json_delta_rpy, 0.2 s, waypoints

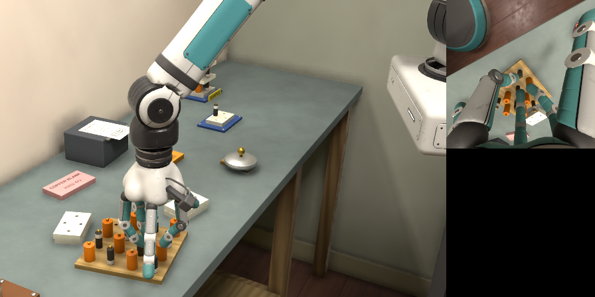R 594 253 83, 0 0 -100, 98 -20 0, 21, tips 0 -18 147, 113 -37 129, 11 15 146, -11 15 147, -112 -36 129. Camera 437 1116 673, 5 -90 -43, -100 -8 5

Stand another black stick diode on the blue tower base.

{"arm": {"position": {"x": 0.0, "y": -0.4, "z": -0.1}, "rotation": {"roll": 0.2, "pitch": 0.3, "yaw": -0.3}, "grip": 0.13, "thumb": {"thumb_x": 0.0, "thumb_y": 0.3, "thumb_z": -0.9}, "index": {"index_x": 1.0, "index_y": 0.3, "index_z": -0.9}, "middle": {"middle_x": 0.1, "middle_y": 0.1, "middle_z": 0.0}, "ring": {"ring_x": 0.5, "ring_y": -0.7, "ring_z": -0.9}, "little": {"little_x": 0.5, "little_y": 0.0, "little_z": 0.0}}}
